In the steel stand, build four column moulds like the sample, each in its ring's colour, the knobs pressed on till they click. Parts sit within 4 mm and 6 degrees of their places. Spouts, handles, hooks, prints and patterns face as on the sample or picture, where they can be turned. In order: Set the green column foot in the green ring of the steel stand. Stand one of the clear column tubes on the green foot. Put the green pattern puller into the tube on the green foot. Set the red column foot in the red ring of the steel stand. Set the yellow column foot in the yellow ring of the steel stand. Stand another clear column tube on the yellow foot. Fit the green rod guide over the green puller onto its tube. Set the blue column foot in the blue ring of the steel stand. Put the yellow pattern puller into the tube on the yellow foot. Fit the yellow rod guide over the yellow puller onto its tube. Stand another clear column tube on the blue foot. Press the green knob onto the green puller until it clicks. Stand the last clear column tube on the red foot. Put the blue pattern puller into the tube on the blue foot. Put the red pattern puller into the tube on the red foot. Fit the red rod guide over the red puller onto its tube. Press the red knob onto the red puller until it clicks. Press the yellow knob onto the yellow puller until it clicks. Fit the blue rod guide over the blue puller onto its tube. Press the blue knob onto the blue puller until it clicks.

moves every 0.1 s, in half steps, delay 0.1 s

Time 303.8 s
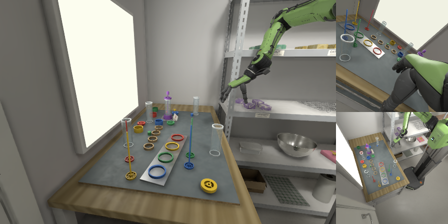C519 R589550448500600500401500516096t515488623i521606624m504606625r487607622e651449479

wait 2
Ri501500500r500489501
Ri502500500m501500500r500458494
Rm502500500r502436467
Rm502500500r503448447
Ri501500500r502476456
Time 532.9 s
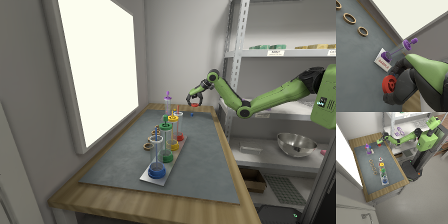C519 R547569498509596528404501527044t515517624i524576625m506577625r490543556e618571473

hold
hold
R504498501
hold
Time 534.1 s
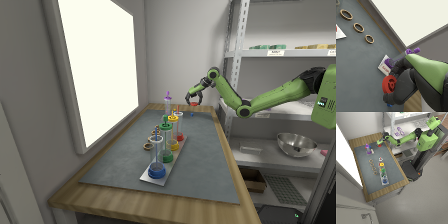C519 R540563486505596528401502512044t515517624i524576625m506577625r490543556e612567466

R462456419500470502500
R462456419500470502500
R460458418500472500500
R460458418500474500500
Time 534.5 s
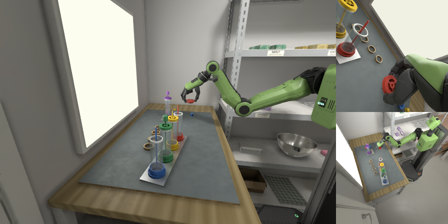C519 R531553469498596528401501489044t515517624i524576625m506577625r490543556e604559455

R460456416500474502500
R462456417500474502500
R462458417500476502500
R460462416500478502500t499513498m500493498
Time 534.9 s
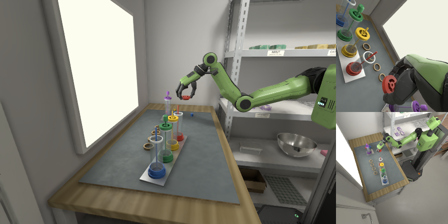C519 R522544451492596527405501470044t515517624i524576625m506577625r490543556e598549444

R458470416500478502500
R460482416502480502500
R471510435500484502500
R482536458500490502500
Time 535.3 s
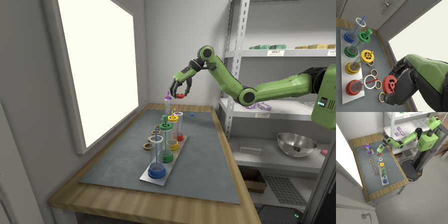C519 R514541434487596527410500457044t514517624i523576625m506577625r490543556e595540435

R492532480500494500500
R497512493500498500500t502513498
hold
hold
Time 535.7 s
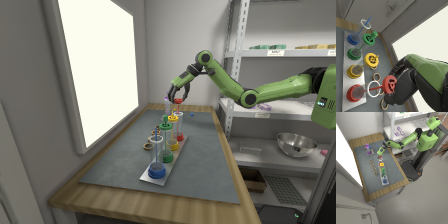C519 R513545432487596526411500454044t515517624i524576625m506577625r490543556e596543434

R505502497500498502500
R507506493502496502500
R507508495
R502508498
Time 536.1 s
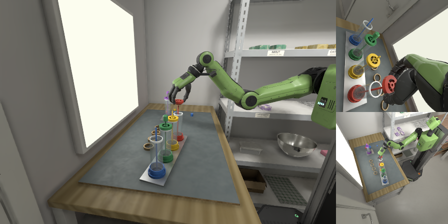C519 R514546431485595526412499453044t515517624i524576625m506577625r490543556e596545433

R500512500
R500518500500500500500
R500528500
R500538500500498500500
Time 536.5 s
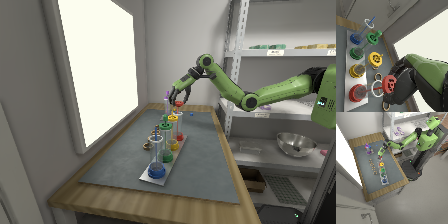C519 R514550431485595526412499452044t515517624i524576625m506577625r490543556e597548433

R500542500
R500538500
R500532500
R500524498
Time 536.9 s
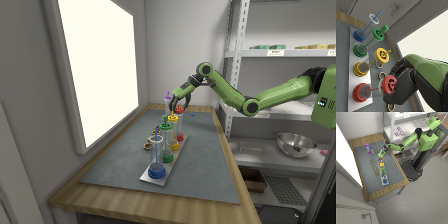C519 R514559431485595526412499452044t515517624i523576625m506577625r490543556e599554433

R500512500
hold
R502502500
hold
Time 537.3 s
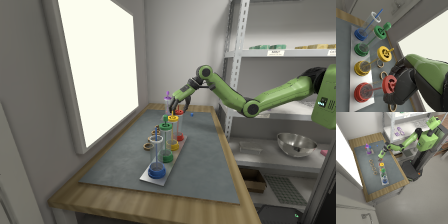C519 R514560431485595526412499452044t515517624i523576625m506577625r490543556e600555432

hold
Rt501510499i500496500m500495499
Rt500503500i500499500m500498500
Rt500499500i500501500m500501500
Rt500498500i500502500m500502500
Rt500497500i500503500m500503500
Rt500496500i500504500m500504500
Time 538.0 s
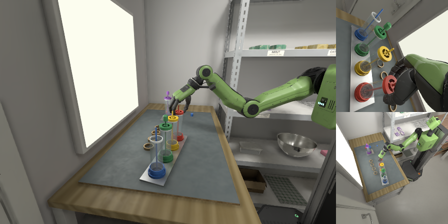C519 R514560431485595526412499452048t514515624i524578625m506579625r490543556e600555432

Rt500494500i500506500m500505500r500498504
Rm500504500r500499505
Rr500500507
Rr500499506
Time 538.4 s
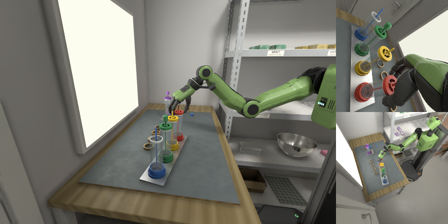C519 R514560431485595526412499452059t514509624i524584625m506584625r490542560e600555432

R500496500r500499505
R500478500
R500458500r500499502
R500444500502500502500
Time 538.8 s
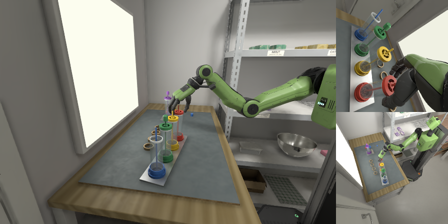C519 R514557431485595526412499452060t514509624i524584625m506584625r490541565e599552433

R500446500501500504500
R500466498
R500488498500500502500
hold
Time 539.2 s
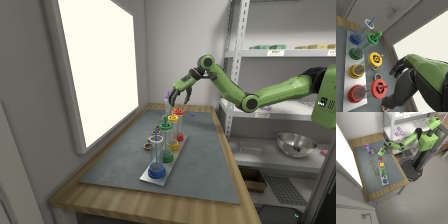C519 R514548430483595526412497452060t514509624i524584625m506584625r490540566e597548433

hold
hold
hold
B503500497
B514500490
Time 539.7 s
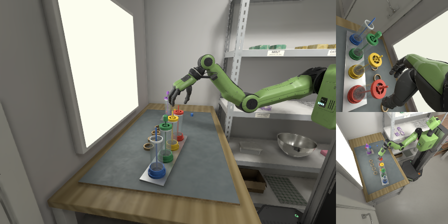C519 R514548430482595526412497452060t514509624i524584625m506584625r490540566e597548433

B528499479
R493506505 B541499468
B551498461
B558498457
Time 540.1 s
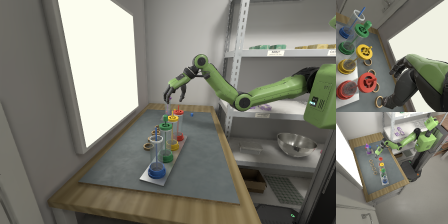C519 R503548445484595528409497458060t514509624i524584625m506584625r490540566e584548443

B559497455
B556498458
B551498463
B541499470
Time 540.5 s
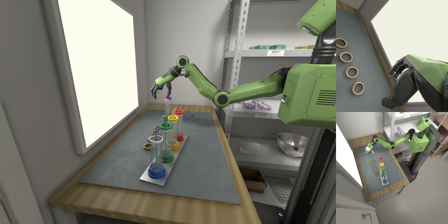C519 R486548474488595529405497470060t514509624i524584625m506584625r490540566e567548461

B528499479
B513499490
R505494495
hold
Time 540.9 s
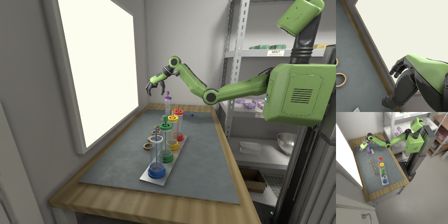C519 R481549487490595530403497476060t514509624i524584625m506584625r490540566e563548467

hold
hold
hold
hold
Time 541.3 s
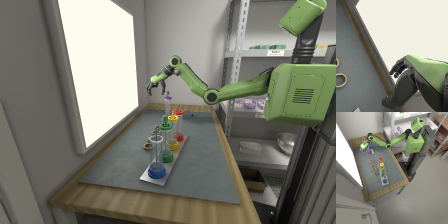C519 R481548486490595530403497476060t514509624i524584625m506584625r490540566e563548467

R492478529502508509500t501502500i500498500m500498500 B500500500
R483464562503516515500t501510500i500490500m500490500
R479482583505518517500t500512500i500488500m500488500
R477512593505520515500t500512500i500488500m500488500
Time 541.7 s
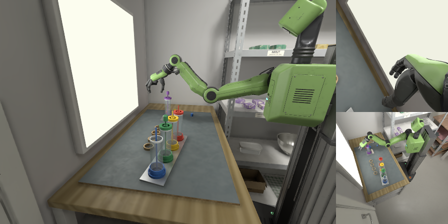C519 R478543495485593532402490483050t515514624i524579625m506579625r490540566e563545472

R486530597504520511500t500503500i500495500m500495500
R503534597502520509500t500502500i500497500m500497500
R526536591500522502500t500499500i500499500
R544536585497520493500t500504499i500497499m500497499r500500499
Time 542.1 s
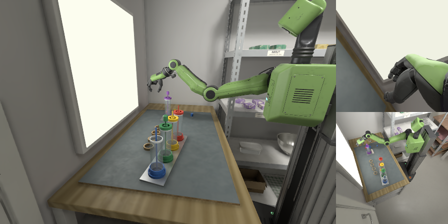C519 R477550516484592537401483498035t515521624i524570625m506571625r490540566e567548482

R556540575494520489500t500503500i500499500m500499500r500501500
R560548563493520486500t500503500i500499500m500498500
R555566550493518486500t500507499i499497500m500497499r500500498
R543582537493514486500t500501500i500501500m500501500r500499500
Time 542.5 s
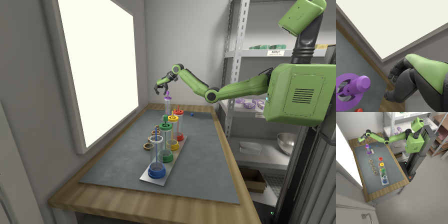C519 R490560531497594534401492514030t515524624i524569625m506568625r490541566e573554489

R529596526494512491500t500499500
R517598518495510495500r500500501
R510594510496506497500
R505580505
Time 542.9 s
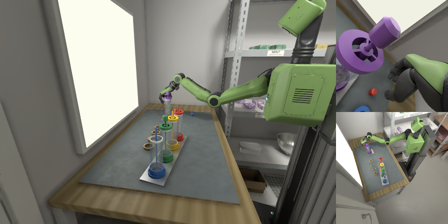C519 R496581536506595529403499522030t515524624i524570625m506570625r490540566e578562490

R502548500
R500514500500500500500
hold
hold
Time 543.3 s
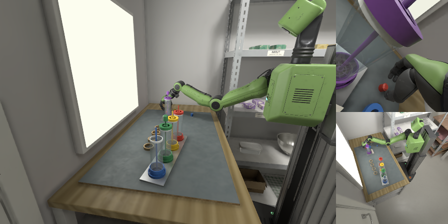C519 R496589536506596529403500523031t515524624i524570625m506570625r490540566e579565490

R500510498t500505500i500496500m500495500
R500522498
R500528500i500496500m500495500
R500524500500500498500t500503500i500496500m500495500
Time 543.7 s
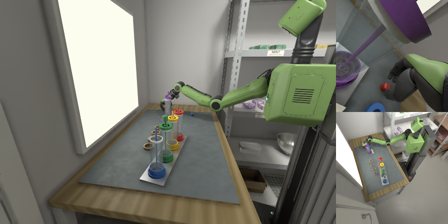C519 R496592536506596529403500523023t515528624i524567625m506566625r490540566e580566489

R500514500t500503500i500496500m500495500
R500504498500500500500t500503500i500496500m500495500
R500500498t500503500i500495500m500495500
Rt500498500i500495500m500500499
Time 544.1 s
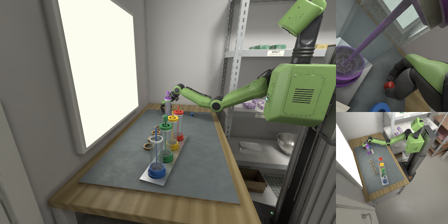C519 R496595536507596529403500523016t515530624i524562625m506561626r490540566e580567489

Ri500495500m500501499
Rt500499500
Rt501509498i499499499m500495499
Rt501514497i499498499m500493499r500500497
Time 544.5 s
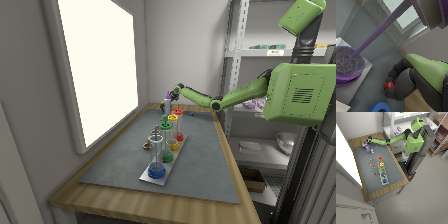C519 R496595536507596529403500523017t515528624i524558626m506561625r490540566e580567489

Rt501510498i499499499m500495499
Rt500509498i499497499r500500497
R500496500t500511497i499495498m499494497r500500497
R500468500m499493497r500500497
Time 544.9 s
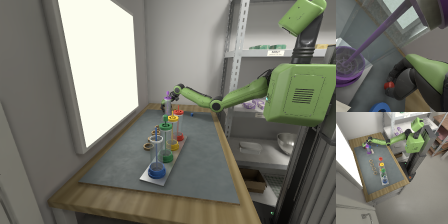C519 R496595536507596529403500523014t515531624i523559625m507560626r490540563e580567489

R498436500r500500497
R498412498t501512497r500500497
R498402491500498500500
R495400483500494500500t501513496r500501498
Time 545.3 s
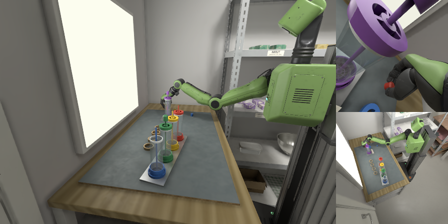C519 R496580536507596529403500522013t515531624i523558625m506560625r490540559e577560490

R493404474500492498500m500493497r500501498
R489406463500490500500t500513496
R487410452500488500500i499495498r500501499
R483420441500484500500m500492497
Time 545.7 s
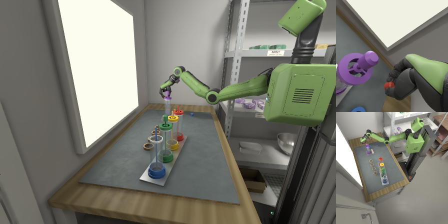C519 R494559529505596529401500516013t516531624i523559625m506560625r490541557e571550488

R479428432500482500500t500513496r499502499
R477438424500480500500t500514496
R475446415500480500500
R473458411500480502500i499494499m499491496
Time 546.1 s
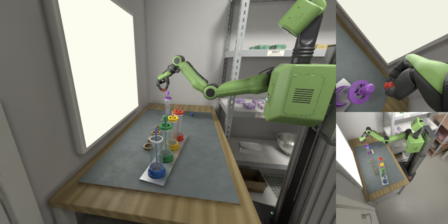C519 R489544514500595530400500501013t515531624i523558625m506560625r489543556e565542481

R475468415500480500500
R485482446500488500500t500515495i499494498
R496494481500496500500
hold
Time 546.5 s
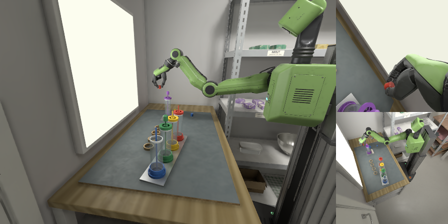C519 R485538500497595530401499490012t515531624i523558625m506560625r489543556e562539475

R500500500
B499500499
B490500489
B475501472
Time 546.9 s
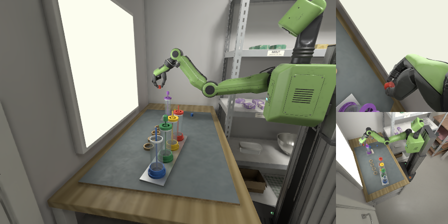C519 R485539500497596529401500490012t515532624i523558625m506560625r489543556e564539475

R510494502 B461502455
R514490501 B454502447
B455502450
B465501461
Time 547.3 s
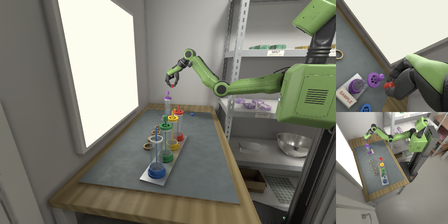C519 R516538514500596530400499504012t515532624i523558625m506560625r489543556e592539479

B481501479
R491506502m500490495 B493500499
R491506502 B494500518
B487500535
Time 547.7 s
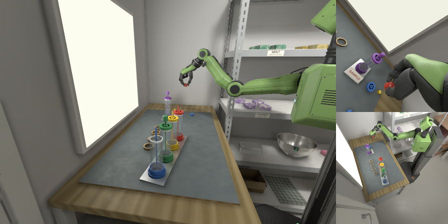C519 R528538516502596529400499508012t515531624i523558625m506559625r489543556e599539476

R501496494 B480499549
B475499560
R500498498 B472499566
R498500502 B471498567
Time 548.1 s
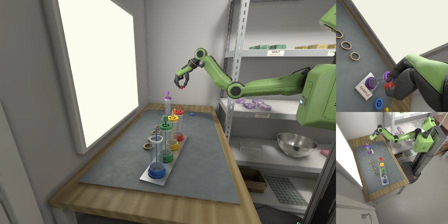C519 R519538488497596529400499493012t515531624i523558625m506559625r489543556e595539459

R500500500500500500500 B472498567
B475499560
Rt499515496i499495499 B479499549
R499500504 B484499537
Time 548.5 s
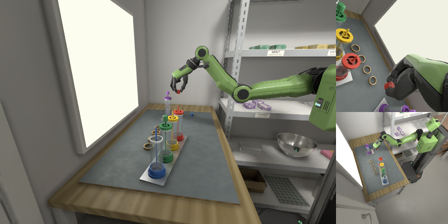C519 R514538452492596528404499473012t515531624i523558625m506559625r489543556e594539440

R499502504 B490500522
hold
R499502504
hold
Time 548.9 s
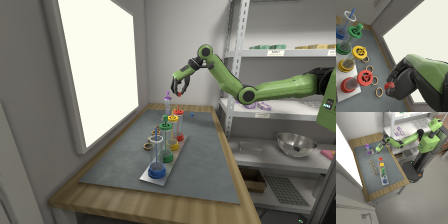C519 R514538442490596528405499468012t514531624i523558625m506559625r489543556e595539436

hold
hold
hold
hold
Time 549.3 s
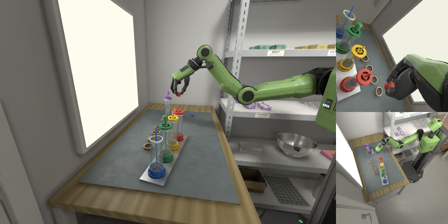C519 R514538443490596528405500468012t514531624i523558625m506559625r489543556e595539436

R497508465500492500500
R498516432500484500500
R497526436500484498500
R498534459500490498500
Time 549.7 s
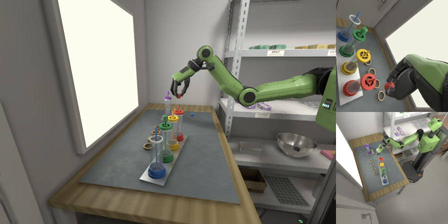C519 R513541434488596527408500461012t514531624i523558625m506559625r489543556e595541431

R499526484500494500500
hold
hold
R501500496
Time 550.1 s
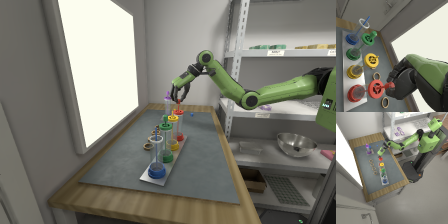C519 R513545431488596527409500458012t514531624i523558625m506559625r489543556e595543429

hold
hold
R500504500494508499500
R500508500488514498500
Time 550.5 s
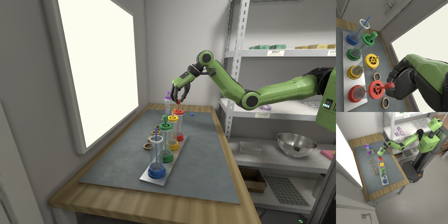C519 R513545430488596526409500458012t514531624i523558625m506559625r489543556e595544429

R500514500493510496500
R500516500
R500512500
hold
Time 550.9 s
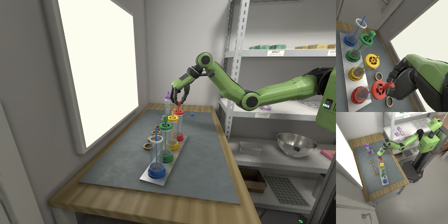C519 R513548430491597522407500464012t514531624i523558625m506559625r489543556e596545429

hold
hold
R500510500t502524491i499491497m499486493r500500501
R500520500t504534485i498486494m499481490
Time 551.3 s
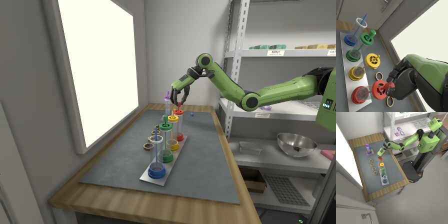C519 R513549430491597522407500464012t514531624i523557625m506559625r489543556e596546429

R500524500t504534484m499481489
R502528500500500500500t504535484i497486494m500479489
R500528500r500500499
hold
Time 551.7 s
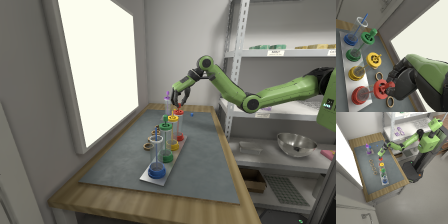C519 R514550430489597522407498464010t513532624i523555624m505559625r489543556e597548429

hold
hold
R498512502t505526490i498491497m502483492
R498502502t502509498i499497499m501494498
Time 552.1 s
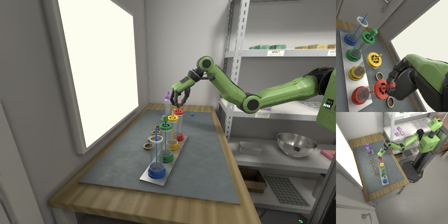C519 R514550430489597523407498463010t513532624i523555624m504560625r489543556e597548429

R498502500t500499500i500501500m499500500
Rt499498500i500502500m499502500
Rt499497500i500503500m499503500
Rt500497500i500504500m499504500
